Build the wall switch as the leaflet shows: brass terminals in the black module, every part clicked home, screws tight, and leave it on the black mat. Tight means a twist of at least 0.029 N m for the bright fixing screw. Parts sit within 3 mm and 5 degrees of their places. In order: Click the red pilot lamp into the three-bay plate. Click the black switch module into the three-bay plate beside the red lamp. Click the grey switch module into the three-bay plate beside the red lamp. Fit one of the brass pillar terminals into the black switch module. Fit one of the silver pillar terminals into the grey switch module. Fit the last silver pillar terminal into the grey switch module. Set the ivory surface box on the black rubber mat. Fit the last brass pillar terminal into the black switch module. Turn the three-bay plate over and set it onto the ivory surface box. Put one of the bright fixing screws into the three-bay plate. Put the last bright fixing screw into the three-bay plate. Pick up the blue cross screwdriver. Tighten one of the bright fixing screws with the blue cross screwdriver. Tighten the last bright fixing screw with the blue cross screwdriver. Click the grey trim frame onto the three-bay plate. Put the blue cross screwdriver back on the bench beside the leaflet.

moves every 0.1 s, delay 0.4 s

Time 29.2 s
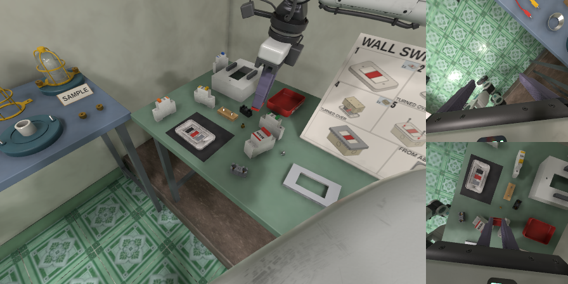C548 R524585361490599506554500584023e596520319 L384574254500600500494500600128e374527182 E471548

R447514499501507501500e452499512
R456523499500507501500
R474529500500506501500
R490529501501504500500
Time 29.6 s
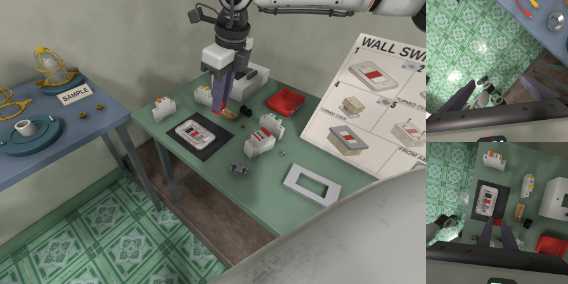C548 R498588360491599507562500578023e574515328 L384574254500600500494500600128e374527182 E471548

R498517501
R500505500
R501500500
hold
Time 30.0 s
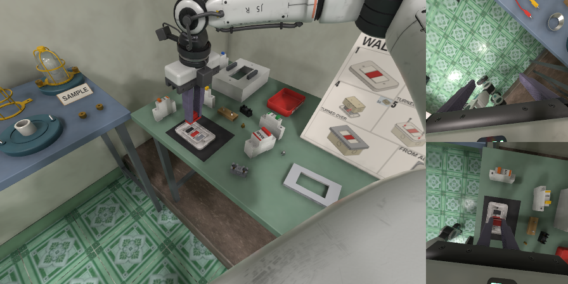C548 R485599360492599508569500572023e561519331 L384573254500600500494500600128e374527182 E471548

hold
hold
hold
R500500500
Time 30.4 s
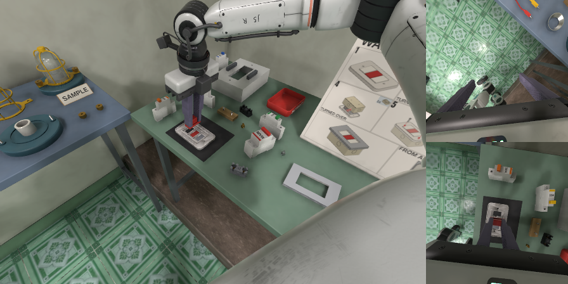C548 R485600360491599509569500572023e561519331 L384573254500600500494500600128e374527182 E471548

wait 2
R501509498500501501500
R502518496
R502518497500501500500
R501513498
R500510499
R500509500
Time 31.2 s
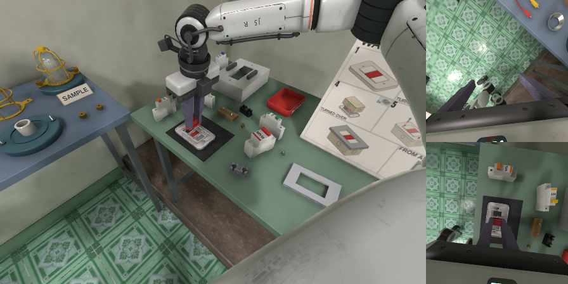C548 R485604359491599509570500572023e562521331 L384573254500600500494500600128e374527182 E471548

hold
R501507501
hold
hold
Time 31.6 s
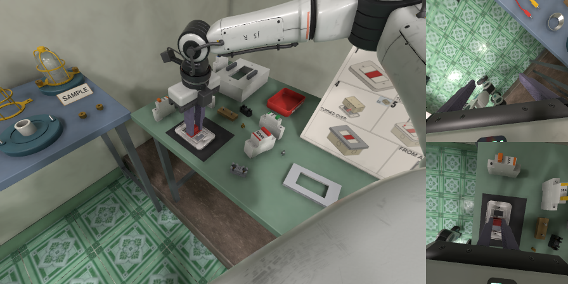C548 R485608359491599508570501571023e561523332 L383573254500600500494500600128e374527183 E471548

R502505500
R503503499
hold
R503503498
R500500500
R499500501
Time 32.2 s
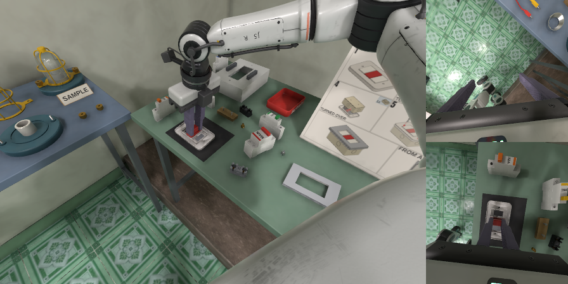C548 R486608358490599509570501571023e562522332 L384573254500600500494500600128e374527183 E471548

R498500502
R497500503
R497500503
R498500502
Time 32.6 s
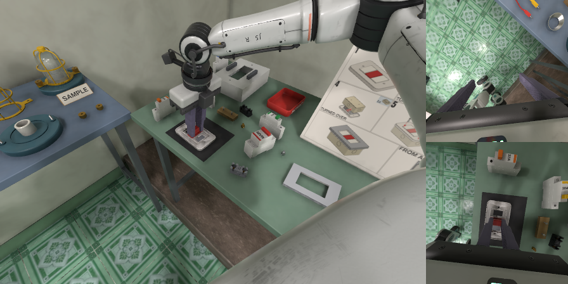C548 R486609358491599509570500571023e562523332 L384573254500600500494500600128e374527183 E471548

R498502502
R499503501
hold
hold
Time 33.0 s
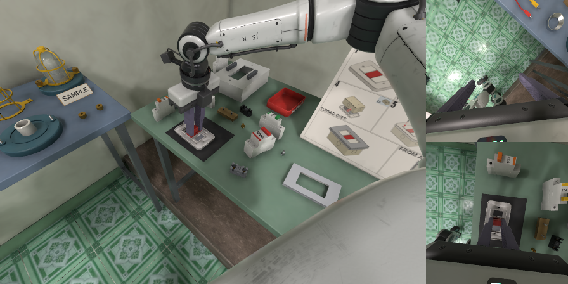C548 R485609359491599509570500571023e561523332 L384573254500600500494500600128e374527182 E471548

R500508501
R500513500
R500516501
R500518501
R500519501
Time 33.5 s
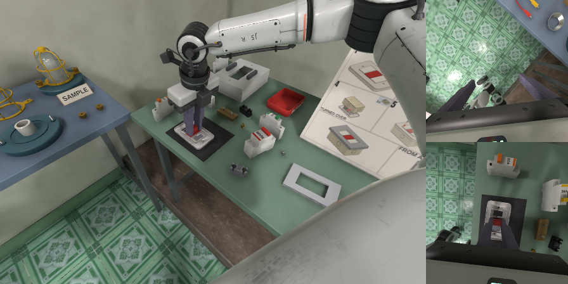C548 R485609359491599509570500571023e560523332 L384573254500600500494500600128e374527183 E471548

R500518501
R500512501
R500505501
R499504501
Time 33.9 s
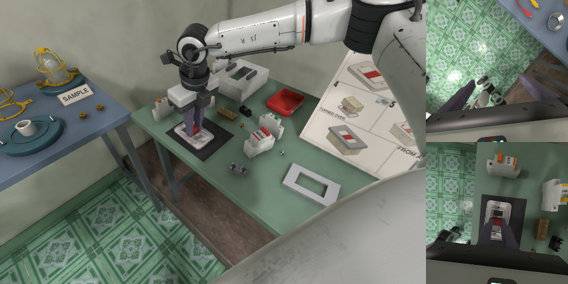C548 R485609360491599509570500571023e560524333 L383573254500600500494500600128e374527183 E471548

hold
hold
hold
R500502501
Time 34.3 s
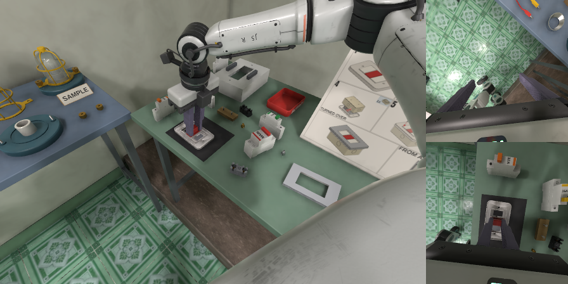C548 R485609359491599509570500571023e560523332 L384573254500600500494500600128e374527183 E471548

R500501501499500500515
hold
R500501500
hold
hold
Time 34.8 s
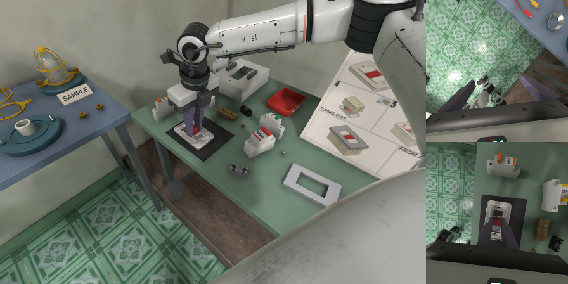C548 R485609359491599508570500571023e560523332 L384573254500600500494500600128e374527183 E471548

hold
R500487500e501490498
R500473500500499500525
R500460500500490500500
R505457502499479498500
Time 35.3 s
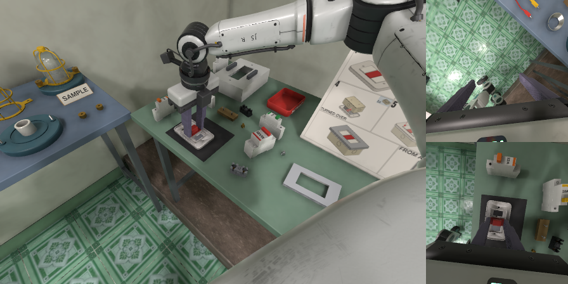C548 R485609359491599508570500571038e560524332 L384573254500600500494500600128e374527182 E471548

R518466511499473498500
R531481519499471498500
R541493525499471497500
R546499528499471497500
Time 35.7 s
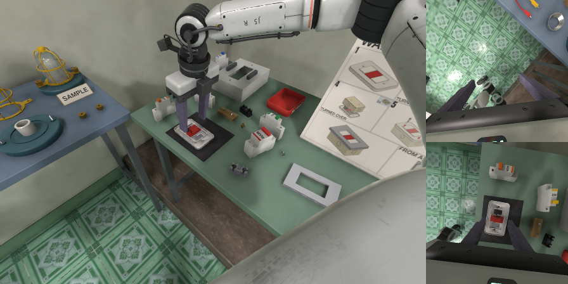C548 R486594360491599507558500581063e562517330 L384573254500600500494500600128e374527183 E471548

R547500529499471497500
R548501530500471497500e515504497
R547503529501470497500
R544505528501470497500
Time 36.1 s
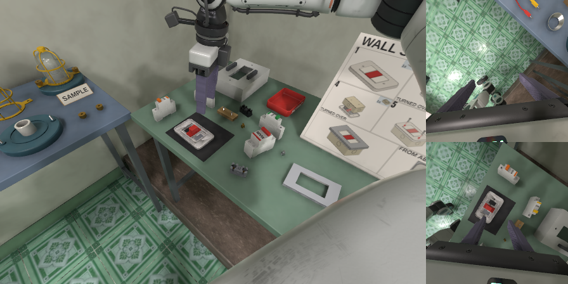C548 R500589368492600502523500597063e571519329 L384573254500600500494500600128e374527182 E471548

R535516522501470497500
R523527515501472497500
R512531507502477498500
R504527503502483499500
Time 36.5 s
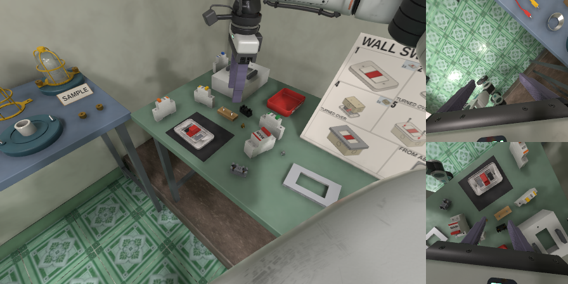C548 R520589381496600499479500598063e577522329 L384573254500600500494500600128e374527182 E471548

R500515501501491499500
R499505500
hold
hold
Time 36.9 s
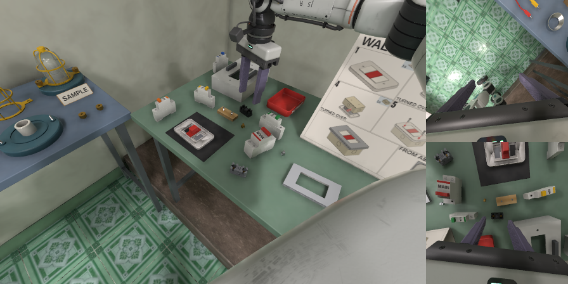C548 R529600386499600500444500583063e578527329 L384573254500600500494500600128e374527182 E471548

hold
hold
hold
R499510500500497500500
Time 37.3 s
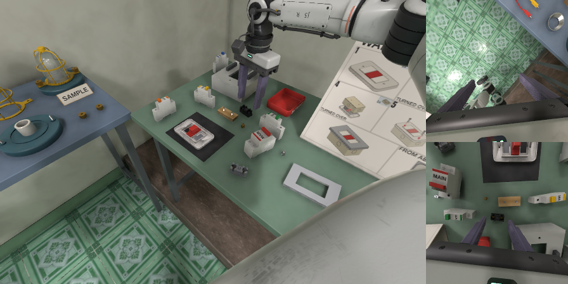C548 R529603386500600500440500580063e577528329 L384573254500600500494500600128e374527182 E471548

R497520499500495500500
R498523499
R499519500500499500500
R500511500
R500504500
hold
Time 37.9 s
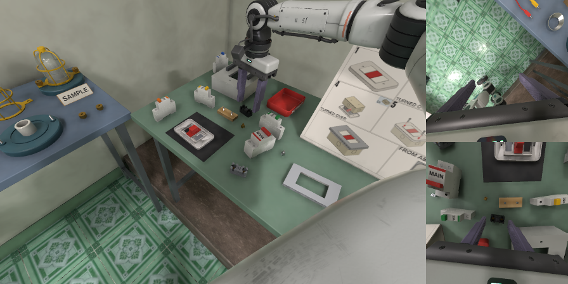C548 R528609386500600500437500578063e577530330 L384573254500600500494500600128e374527182 E471548

R500500500500500500460
R500500500500500500460
R500500500500500500460
hold
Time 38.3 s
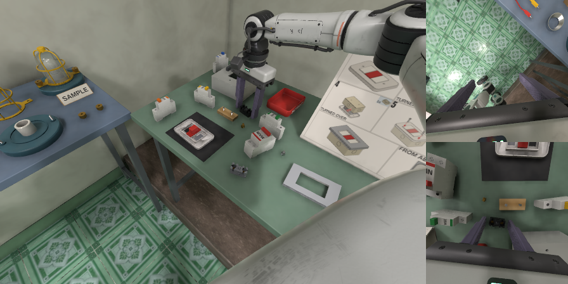C548 R528613386500600500437500578063e576532330 L384573254500600500494500600128e374527182 E471548

R500500500500500500460
R500500500500500500490
R500500500500500500490
R500500500500500500490
hold
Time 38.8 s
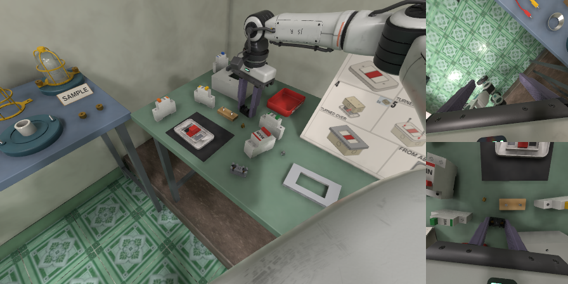C548 R528613386500600500437500578043e576532330 L384573254500600500494500600128e374527182 E471548

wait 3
R500486500
R500471500500502500500e502485498
R499459500500511500500
R497454498500521500500
R487460493500527500500
R474471487499530500500
R461485481499530500500
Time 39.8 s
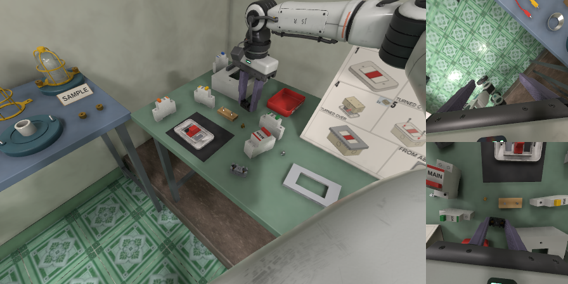C548 R528602386500600500442500582043e577527329 L384574254500600500494500600128e374527182 E471548

R453496476500530500500
R450500475500530500500e473490503
R449500475500530500500e468491503
R449500475500530500500e467494502
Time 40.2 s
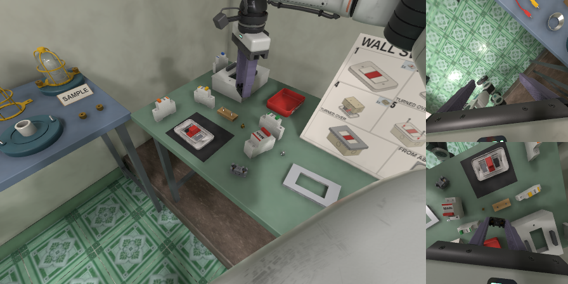C548 R518589381500600500482500598043e573521330 L384574254500600500494500600128e374527182 E471548

R451503475500530501500
R459512479500530501500
R469521484500529501500
R483527492500524501500
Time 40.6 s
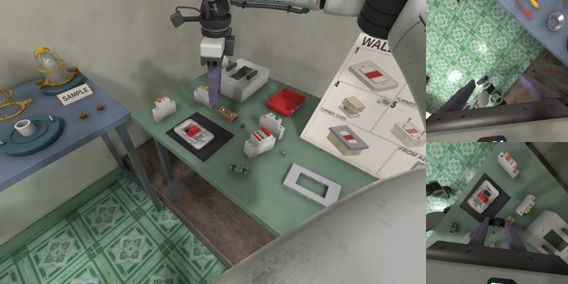C548 R496589370501600500527500596043e559517331 L384574254500600500494500600128e374527182 E471548

R494526497500518501500
R499516500500510500500
R500506500500503500500
R500500500
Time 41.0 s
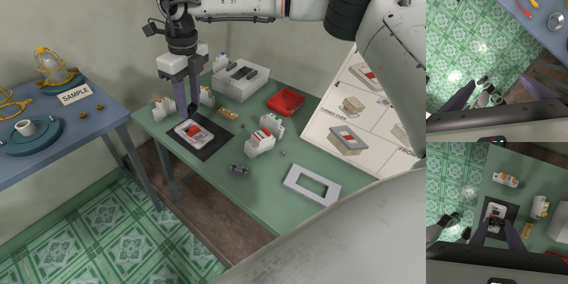C548 R482597363500600500564500577043e549520331 L384574254500600500494500600128e374527182 E471548

hold
hold
hold
hold
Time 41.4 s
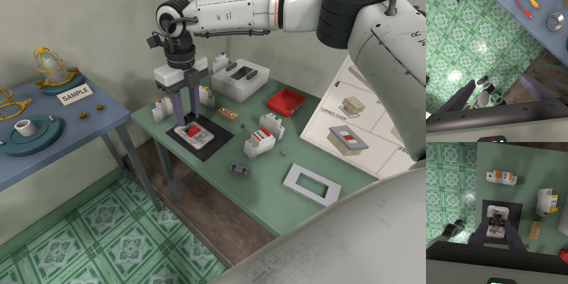C548 R482601362500600500570500571043e549521332 L384574254500600500494500600128e374527182 E471548

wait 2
R499509501
R498518502
R498519502
R498514501
R499510500
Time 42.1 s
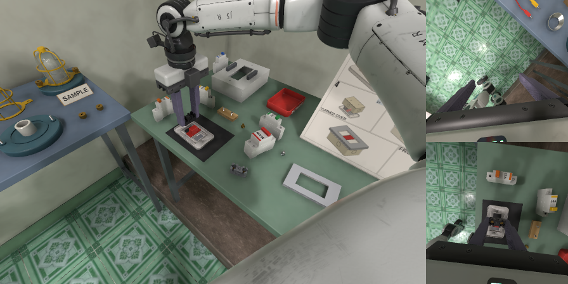C548 R481602363500600500570500571043e549522332 L384574254500600500494500600128e374527182 E471548

R500509500
R500505500
hold
hold
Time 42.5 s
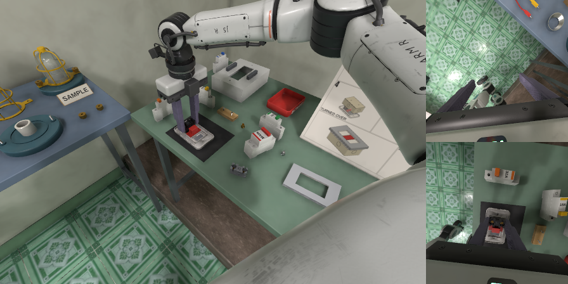C548 R481609363500600500570500571043e547525332 L384574254500600500494500600128e374527182 E471548

R500507500
R500511500
R500515500
R500518500
R500518500
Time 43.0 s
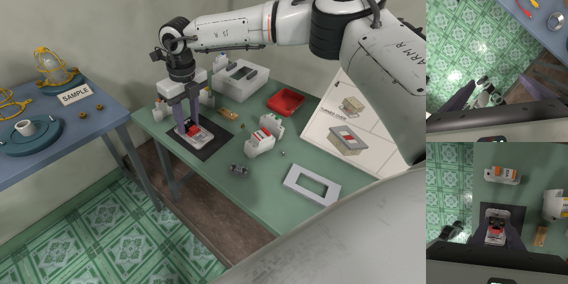C548 R481610363500600500570500571043e547526332 L384574254500600500494500600128e374527183 E471548

R500517500
R500510500
R500504500
R500502500
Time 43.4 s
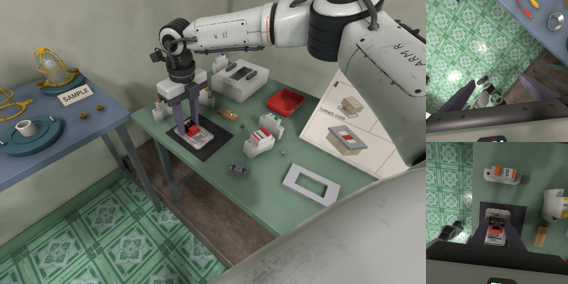C548 R480610364500600500570500571043e546527333 L383574254500600500494500600128e374527183 E471548

hold
hold
hold
R500501500
